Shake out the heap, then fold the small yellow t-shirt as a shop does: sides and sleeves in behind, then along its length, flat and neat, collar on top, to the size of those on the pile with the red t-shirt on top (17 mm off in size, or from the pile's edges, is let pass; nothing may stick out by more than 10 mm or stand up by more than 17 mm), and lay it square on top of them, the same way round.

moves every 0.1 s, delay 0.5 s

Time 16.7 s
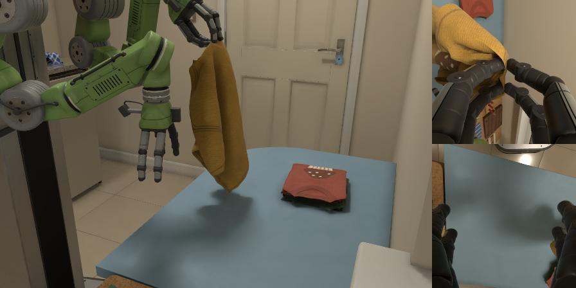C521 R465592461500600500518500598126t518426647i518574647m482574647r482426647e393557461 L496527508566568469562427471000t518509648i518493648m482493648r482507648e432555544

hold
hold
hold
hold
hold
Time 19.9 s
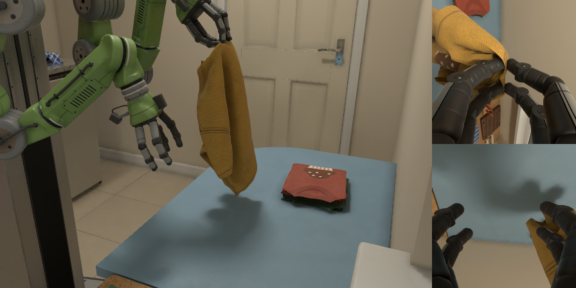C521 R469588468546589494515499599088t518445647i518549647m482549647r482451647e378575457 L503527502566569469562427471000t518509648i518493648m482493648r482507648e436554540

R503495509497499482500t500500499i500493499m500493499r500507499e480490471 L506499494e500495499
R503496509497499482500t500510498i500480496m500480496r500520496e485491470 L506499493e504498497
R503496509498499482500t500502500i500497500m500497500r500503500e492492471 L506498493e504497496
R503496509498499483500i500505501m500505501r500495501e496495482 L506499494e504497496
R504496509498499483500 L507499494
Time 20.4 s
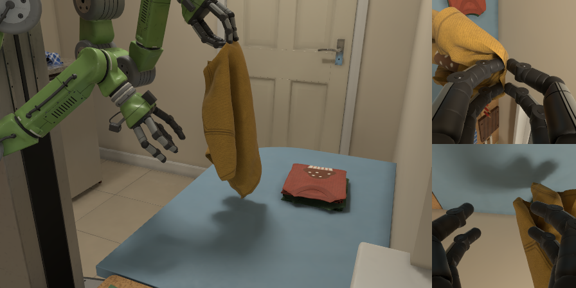C521 R471585472571570491513499599065t518458647i518540647m482540647r482461647e366576447 L507526499566569469562427471000t518509648i518493648m482493648r482507648e437552539

R504496509497499482500i500506500m500506500 L507498494
R503496509497499482500 L506499494
R503495509497499482500 L506499495
R503496509498499483500 L506499495
R502497506499499489500
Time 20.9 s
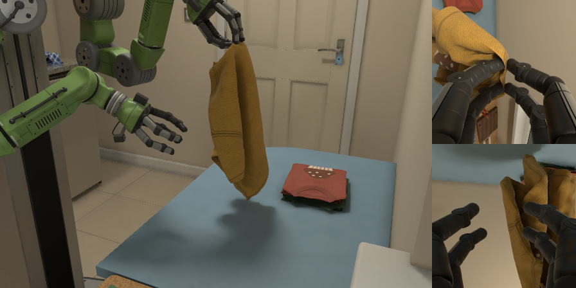C521 R474582477589545490511499599058t518462647i518536647m482536647r482465647e363573433 L510526495566568469562427471000t518509648i518493648m482493648r482507648e440551537

R500499503
L499499501
hold
hold
hold
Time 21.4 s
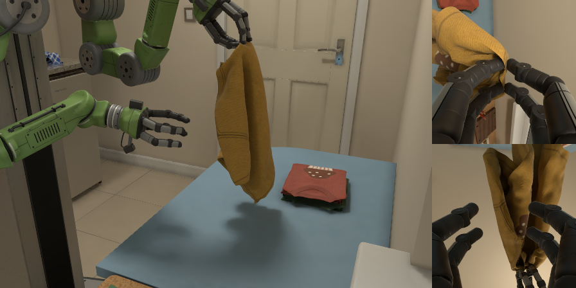C521 R476580480598518491509500600060t518462647i518538646m482538646r482463647e366574427 L514526492566568469562427471000t518509648i518493648m482493648r482507648e442550535

hold
R499499501
hold
hold
hold
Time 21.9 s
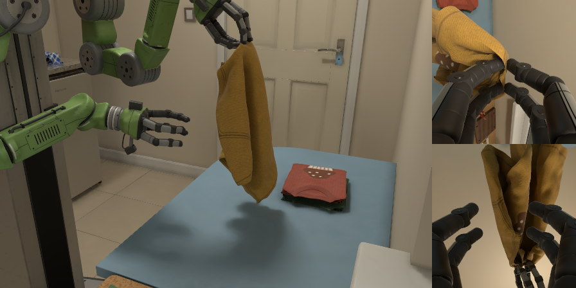C521 R476579481598517491509500600060t518462647i518538646m482538646r482462647e366574427 L514526492566568469562427471000t518509648i518493648m482493648r482507648e442550534

hold
hold
hold
hold
hold
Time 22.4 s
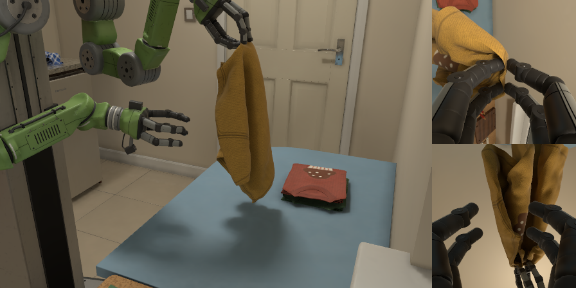C521 R476579481598517491509500600060t518462647i518538646m482538646r482462647e366574427 L514526492566568469562427471000t518509648i518493648m482493648r482507648e442550534

hold
hold
hold
hold
hold
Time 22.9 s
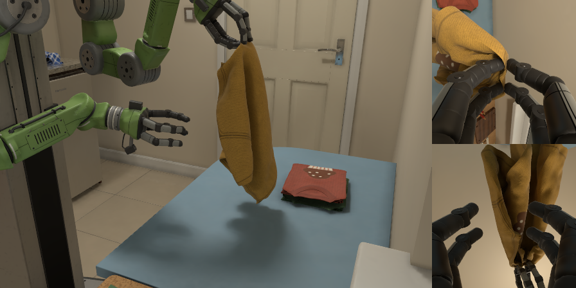C521 R476579481598517491509500600060t518462647i518538646m482538646r482462647e366574427 L514526492566568469562427471000t518509648i518493648m482493648r482507648e442550534

hold
hold
hold
hold
hold
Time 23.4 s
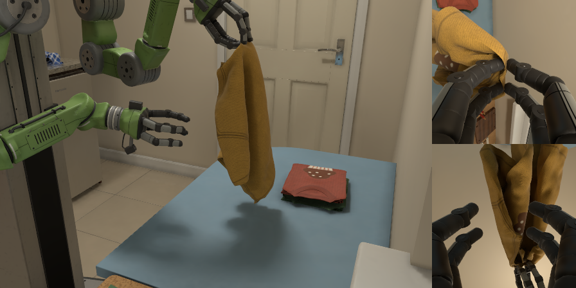C521 R476579481598517491509500600060t518462647i518538646m482538646r482462647e366574427 L514526492566568469562427471000t518509648i518493648m482493648r482507648e442550534

hold
hold
hold
hold
hold
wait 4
